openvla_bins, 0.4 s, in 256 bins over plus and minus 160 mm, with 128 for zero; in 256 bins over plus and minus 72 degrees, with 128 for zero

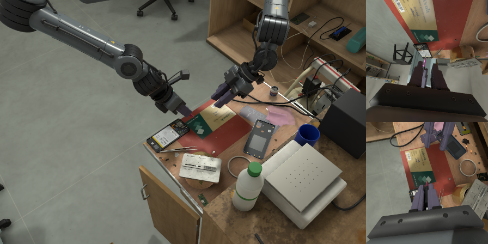R 8 -37 1046, 52 38 76, 52 56 -64, 11. L 115 -72 1044, -64 59 49, 27 77 -58, 24. Camera 1696, -1 -60 -80

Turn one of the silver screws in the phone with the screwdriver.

99 137 129 114 106 119 0 104 139 134 129 125 120 48
